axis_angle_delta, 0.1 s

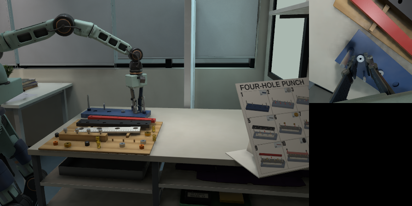R 689 90 47, 0 0 -100, -80 -59 -1, 21. Base. Camera 684 -1317 439, 6 97 -25, 100 -7 -2

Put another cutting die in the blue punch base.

position: 0.0 0.0 0.0; gripper: 3.5
base: 0.0 0.0 0.0
